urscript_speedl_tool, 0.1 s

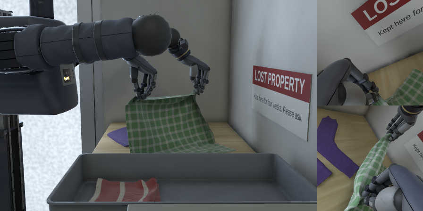R -62 145 1180, -8 100 0, 79 7 60, 0, tips 13 43 124, 23 50 125, 4 51 126, -13 47 122, -27 49 109. L 156 146 1331, 4 100 -1, -97 4 -25, 0, tips 16 -37 125, 22 -49 125, 3 -45 124, -12 -47 122, -27 -49 109. Base. Camera 355, 0 15 99, 100 0 0

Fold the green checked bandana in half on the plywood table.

speedl(in_tool([0.029, 0.016, 0.175, 0.00, 0.00, 0.00]), a=5) # right
rq_move(255) # right
set_thumb([0.000, 0.000, 0.000]) # right
set_index([0.000, 0.000, 0.000]) # right
set_middle([0.000, 0.000, 0.000]) # right
set_ring([0.000, 0.000, 0.000]) # right
set_little([0.000, 0.000, 0.000]) # right
speedl(in_tool([-0.035, 0.019, 0.170, -0.07, 0.01, 0.00]), a=5) # left
rq_move(255) # left
set_thumb([0.000, 0.000, 0.000]) # left
set_index([0.000, 0.000, 0.000]) # left
set_middle([0.000, 0.000, 0.000]) # left
set_ring([0.000, 0.000, 0.000]) # left
set_little([0.000, 0.000, 0.000]) # left
set_base([0.000, 0.000, 0.00])
